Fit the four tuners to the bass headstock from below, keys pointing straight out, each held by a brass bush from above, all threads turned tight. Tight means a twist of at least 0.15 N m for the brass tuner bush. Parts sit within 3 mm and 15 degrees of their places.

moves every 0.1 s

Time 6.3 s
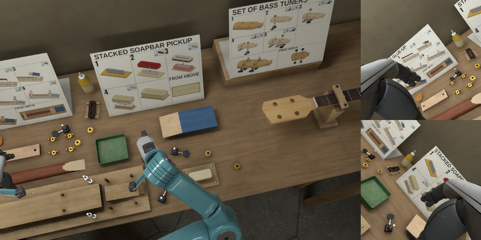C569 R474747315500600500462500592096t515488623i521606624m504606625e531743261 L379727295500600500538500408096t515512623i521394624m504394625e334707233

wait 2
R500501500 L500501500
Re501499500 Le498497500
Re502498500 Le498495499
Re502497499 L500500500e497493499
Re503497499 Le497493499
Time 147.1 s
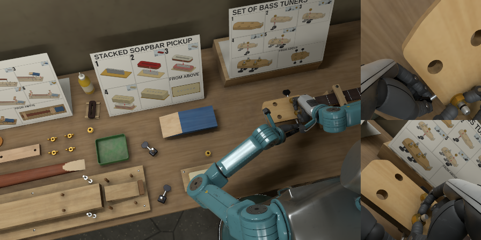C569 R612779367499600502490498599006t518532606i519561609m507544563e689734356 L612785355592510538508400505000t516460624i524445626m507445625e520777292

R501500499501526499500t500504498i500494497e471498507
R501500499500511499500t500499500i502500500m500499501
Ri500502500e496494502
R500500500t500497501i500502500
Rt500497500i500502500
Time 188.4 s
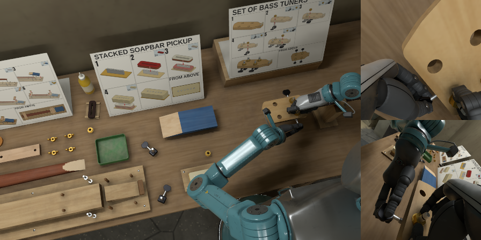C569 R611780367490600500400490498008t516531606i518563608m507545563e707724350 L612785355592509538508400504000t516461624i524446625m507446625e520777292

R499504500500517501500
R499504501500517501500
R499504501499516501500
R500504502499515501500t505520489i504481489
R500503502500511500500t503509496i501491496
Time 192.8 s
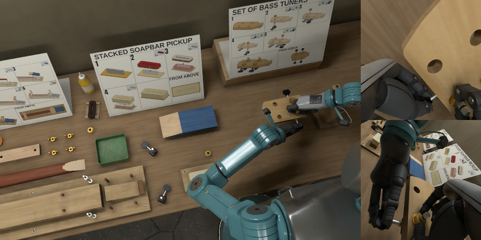C569 R611780367489599503403488521006t515533605i518562608m507545563e709721349 L612785355592509538508400504000t516461624i524446625m507445625e520777292

R500504501499518500500
R500504501500518500500t507521488
R500504501500518501500
R500504501500518501500
R500504502499518501500
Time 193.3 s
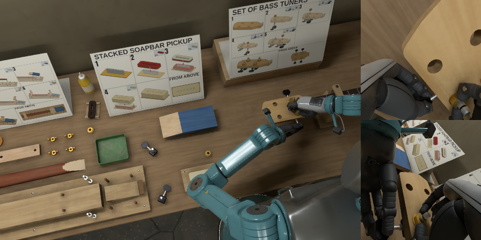C569 R611780367490599507413488548006t513533605i519563608m507545563e709726349 L612785355592509538508400504000t516461624i524446625m507445625e520777292

R500503502499517500500
R500503502500516500500t508519490i503481488
R500503502500511501500t504508497i501491496
R500502503500506501500t501500500i499500500
Rt502499500i500501500
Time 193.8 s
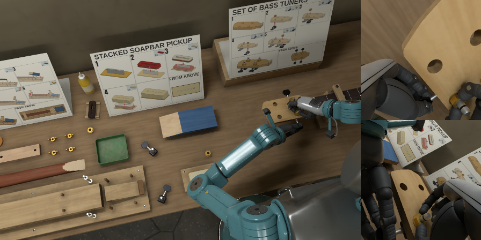C569 R611780367491599508424488564006t512532606i519563609m507545563e707729349 L612785355592509538508400504000t516461624i524446625m507445625e520777292

Rt501498500i500502500
Rt500497501i500503500
Rt499495500i499504499
R500501500t499495501i500503500
Ri500501500 Lt500487495i499506498m499506498
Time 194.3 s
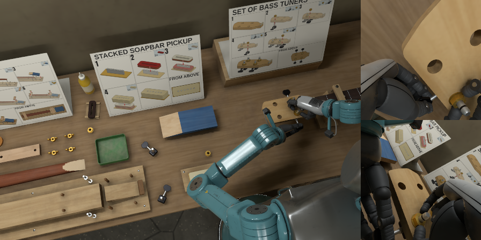C569 R611780368491599508425488565013t513528605i518567608m507545563e707729349 L612785355592509538508400504000t516461624i524446625m507445625e520777292

R500497499t501494501i499503500m500499504 Lt500494498i500502499m499502499
R500492499t503493501i499502499m500498507 Lt500501500i500499500m500499500
R500484500500499500500t504496501m500498508 Lt500501500
R500477501500497500500t503500501m500500506 Lt500502500i499498500m501498500
R500471501499489498500m500501505e504475501 L497500499t500502500i500498500m500498500
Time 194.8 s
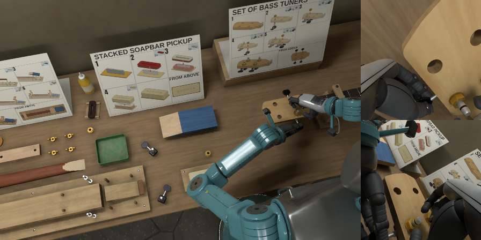C569 R611774368491599508424488564019t516523606i518570608m507543571e707726350 L612785355592509538508400505004t516463625i524444626m507444625e520777292

R500467501498481496500t501502500 L492500498t500504500i500495500m500496500e498503493
R499470501497481497500 L483500497t500508500i500492500m500493500e495504486
R498479500498485498500 L476500495t500507500m500494500e487501483
R499489500499492499500i499500500 L468492491500501500500m499496500
L462484487500503500500t500500499i500500499m499500500
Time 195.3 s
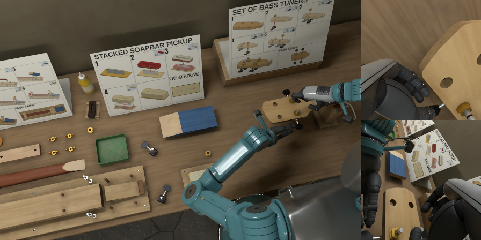C569 R611761368494600503409493541017t517524606i517570608m507544574e708715350 L602784352592510538509400505019t515471625i524436626m507437625e514777285

L465471495500506500500t500501500i500499500m499498500
L472462507500510501500m500498500
L470467518500512501500
L463480525500511501500
L455491529500510500500
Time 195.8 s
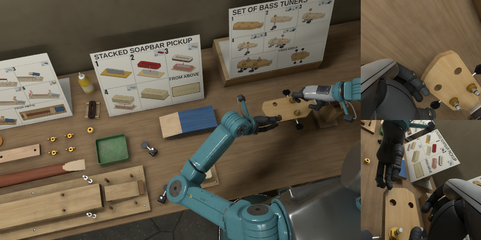C569 R611761368494600503409494541017t517525606i517570608m507544574e708715350 L584769356597511523511401503021t515471625i524435625m507435625e502765290

L452496531500510500500
L451499532501510500500
L451500532501509501500
L453500530500509501500
L455500529500508501500
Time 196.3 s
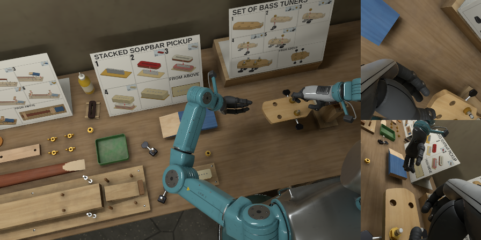C569 R611761368494600503409494541017t517525606i517570608m507544574e708715350 L558768371599511505511401501022t515472625i524435625m507435625e500755299

L465501523500506501500
L478501515500504501500
L489501507
hold
hold
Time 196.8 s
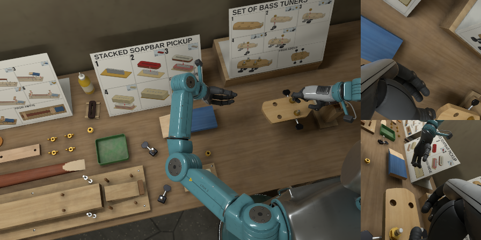C569 R611761368494600503409494541017t517525606i517570608m507544574e708715350 L547768378599512498512401500022t515472625i524435625m507435625e503750306

B500501500
B499505500
B497514500
B495525500
L497500499 B493535500
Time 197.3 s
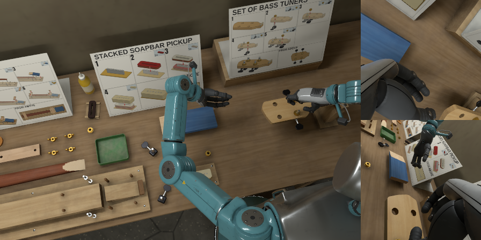C569 R604761365494600503409493541017t517525606i517570608m507544574e703715348 L540768375599513498513401500022t515472625i524435625m507435625e497750304

B491545500
B489552500
B488558500
B488561500
B487563500
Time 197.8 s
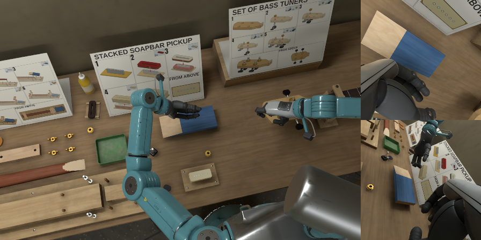C569 R574761352494600503409494541017t517525606i517570608m507544574e675715336 L511768362599512499512401500022t515472625i524435625m507435625e469750292

B487562500
B488560500
B489555500
B490549500
B491541500
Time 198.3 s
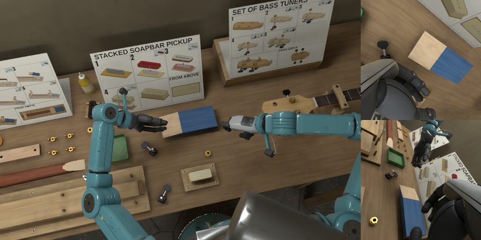C569 R545761339494600503409494541017t517525606i517570608m507544574e645715322 L482768349599512499512401500022t515472625i524435625m507435625e439750279

B493531500
B496521500
B498510500
hold
hold
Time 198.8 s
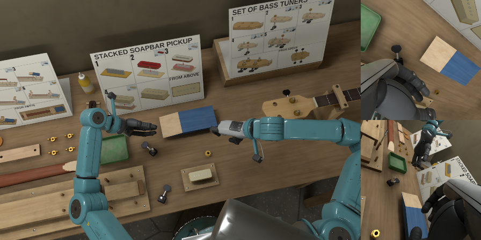C569 R538761336494600503409494541017t517525606i517570608m507544574e636715318 L475768346599512499512401500022t515472625i524435625m507435625e430750274

hold
hold
hold
hold
hold
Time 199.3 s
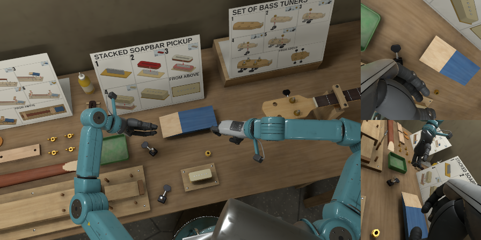C569 R539761336494600503409494541017t517525606i517570608m507544574e636715318 L475768346599512499512401500022t515472625i524435625m507435625e430750274

Ri500500501
Rt501496506i500505508m499500507
Rt501486515i501518516m498505526
Rt500473517i504529515m498529545
Rt498468510i504527508m501552542
Ri503513502m504552527
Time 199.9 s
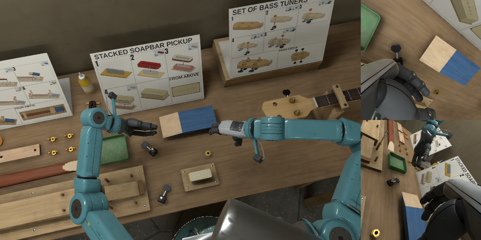C569 R538761336494600503409494541079t517496624i520601625m506578623e636715318 L475768346599512499512401500022t515472625i524435625m507435625e430750274

Rt498488499i502503500m500537508
Ri503503499m500519500
hold
hold
Rm500502500
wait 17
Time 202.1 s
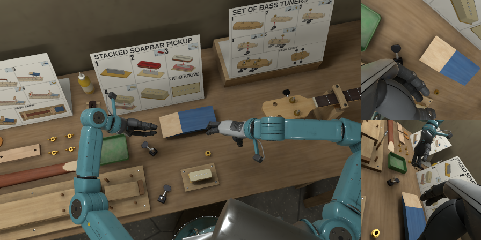C569 R538761336494600503409494541096t515488623i524605624m506607625e636715318 L475768346599512499512401500022t515472625i524435625m507435625e430750274

R487502490500500499500t500508501i500491501m500496500 L498500499t500501500i500499500m500499500
R473504479499500498500t500514501i500485501m500490500 L497500498500501500500
R463511471499499498500t500515501i500484501m500488500 L497500498i500499500
R460519469t500513500i500486500m500488500
R459523467499500499500t500512500i500486500m500488500
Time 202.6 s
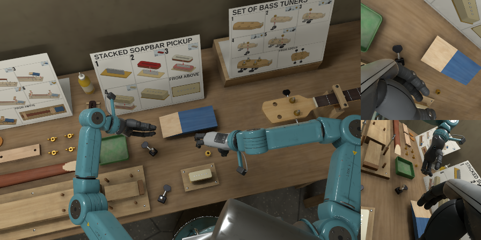C569 R525766325497600502409496541073t515504624i524588625m506595625e621718325 L474768345599512498512401500023t515472625i524434625m507434625e430750274

R459523467t500514500i500487500m500488500e449514512 L500500500
R459523467t500507500i500494500m500488500e448514508
R459523467500499499500t500504500i500496500m500488500
R459523467t500503500m500495500
R458523467m500495500
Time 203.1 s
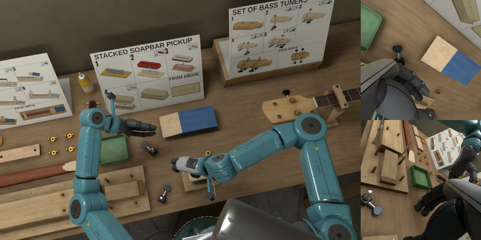C569 R503778307499600501408499540046t515515624i524576625m506577625e593726328 L474768345599512498512401500023t515472625i524434625m507434625e430750274

R458523467499500500500t500499500i500500501m500499500
R460523468t500507499i500496500m500495499
R464525471500500500500t500502500i500499500m500499500e459532479
R470527476t500507499i500497499m500497499e471543475
R483526486500500500500t500498500i500502500m500501500e487542478
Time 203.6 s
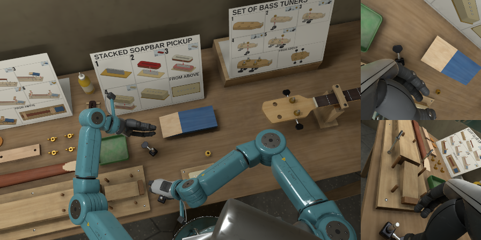C569 R483792291500600500409500540039t515520624i524574625m506574625e569742319 L474768345599512498512401500023t515472625i524434625m507434625e430750274

R494523495t500498500e500533485
R500514500m500502501e504518492
hold
R500501500
hold
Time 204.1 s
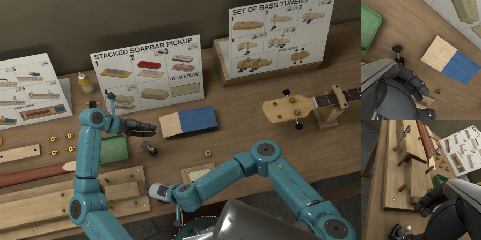C569 R482798290500600500409500540042t515518624i524575625m506576625e569751314 L474768345599512498512401500023t515472625i524434625m507434625e430749274

hold
hold
R501500500 L501499500
hold
R501500501 L501500500
hold
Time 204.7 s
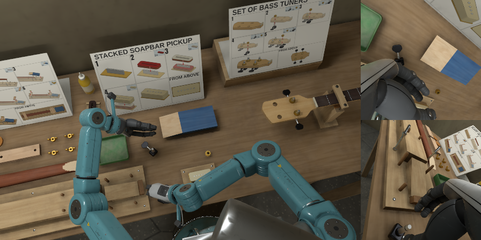C569 R482798290500600500409500540042t515518624i524575625m506576625e570751314 L474768345599512498512401500023t515472625i524434625m507434625e430749274

hold
hold
R500505499
R501512499e503513494
R501520499e506522489
R501525500e507526486
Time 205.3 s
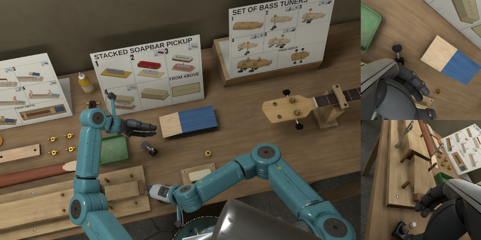C569 R482803290500600500408500540042t515518624i524575625m506576625e571756312 L474768345599512498512401500023t515472625i524434625m507434625e430750274

R500526500e507526484
R500524500e507524484
R500517500e505518487
R500511500e504512491
R500506500e502506495
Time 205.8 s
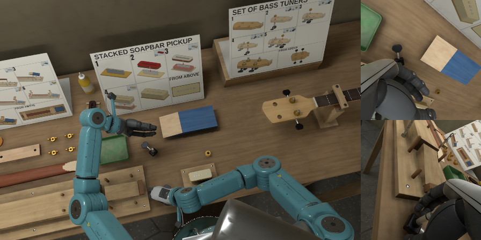C569 R482813290500600500408500540042t515518624i524575625m506576625e574766305 L474768345599512498512401500023t515472625i524434625m507434625e430750274

hold
hold
Rt500503500i500498500m500497500
Rt500505500i500496500m500495500
Ri500496500m500495500
Rt500504500i500496500m500495500
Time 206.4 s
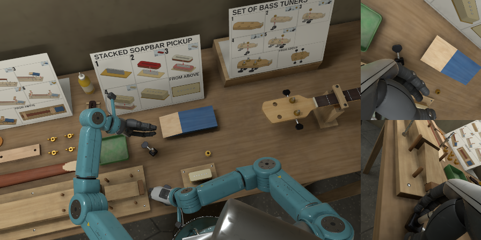C569 R482814290500600500408500540035t515522624i524572625m506572625e574767305 L474768345599512498512401500023t515472625i524434625m507434625e430750274

Rt500503500i500496500m500495500
Rt500503500i500496500m500495500
Rt500503500i500496500m500495500
Rt500499500i500496500m500500499
Ri500495500
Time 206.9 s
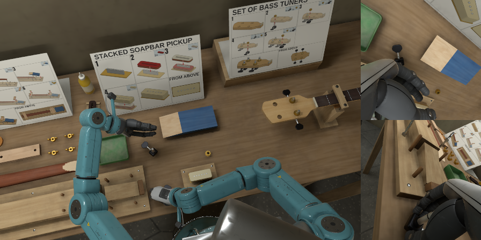C569 R482814290500600500408500540028t515524624i524567625m506567626e574767305 L474768345599512498512401500023t515472625i524434625m507434625e430750274

Rt500509498i500497499m500495498
Rt502520495i499494498m500490497
Rt503528492i499490497m499487496
Rt502526492i498489497
Rm499487496
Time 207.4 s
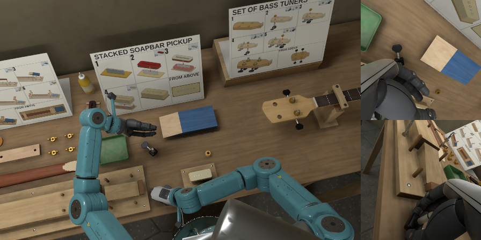C569 R482814290500600500408500540024t516527624i524566625m506566625e574767305 L474768345599512498512401500023t515472625i524434625m507434625e430750274

Ri498488496m500487495
hold
R500500500
R500499500
R500494500
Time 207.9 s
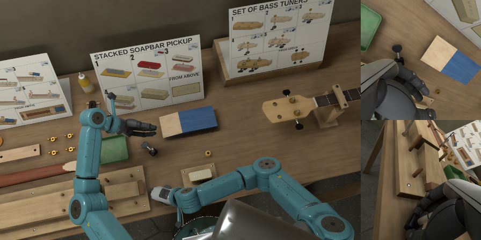C569 R482814290500600500408500540024t516526624i523566625m507565625e574767305 L474768345599512498512401500023t515472625i524434625m507434625e430750274

R500485501
R500469505500498500500
R502457511500495500500
R505456525500490500500
R507461538500485500500
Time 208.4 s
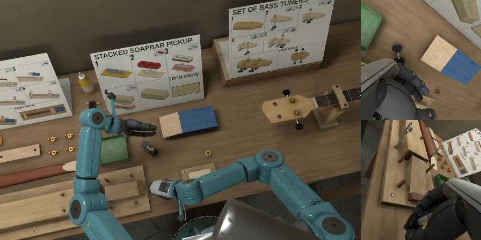C569 R483798295500600500406500533024t516526624i523566625m507565625e575759311 L474768345599512498512401500023t515472625i524434625m507434625e430750274

R508464545500482500500
R508464547500481500500
R508464547500481500500
R508464546500481500500
R508465544500482500500
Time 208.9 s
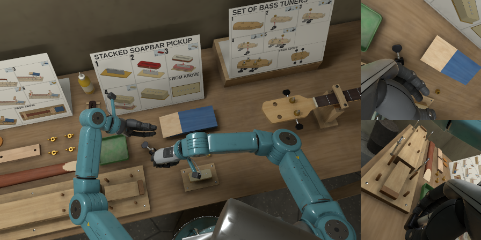C569 R487778320500600500400500500024t516526624i523566625m507565625e582743323 L474768345599512498512401500023t515472625i524434625m507434625e430750274

R507468540500483500500
R505476530500487500500
R503485519500492500500
R502493510500496500500
hold
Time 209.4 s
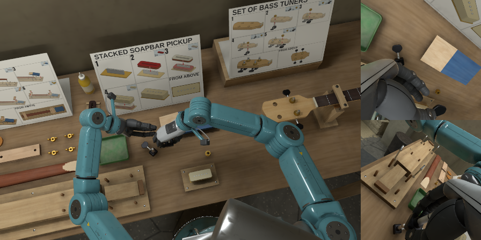C569 R490767334500600499402499480024t516526624i523566625m507565625e580735325 L474768345599512498512401500023t515472625i524434625m507434625e430750274

hold
hold
hold
hold
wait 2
Rt501522493i499491497 L507500500
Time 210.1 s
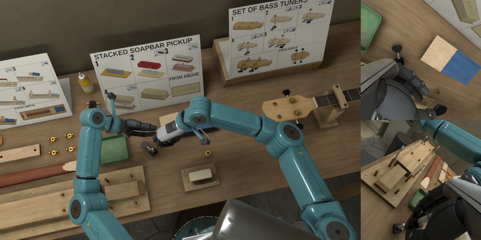C569 R490767334500600500402500480024t516526624i523566625m507565625e580735325 L474768345599512498512401500023t515472625i524434625m507434625e430750274

Rt500520494i500492498m499489496 L513501499499500502500t500497500i500503500m500503500
R500500500t500519495 L519502499498500502500t500496499i500502499m500501499
Rt500518495i499493498m499490496 L520502499498500502500t501491498i500504499m500504499
Rt500517495i499493498 L519502499t500499500i500501500m500501500
Rt501516495 L517502499m500501501
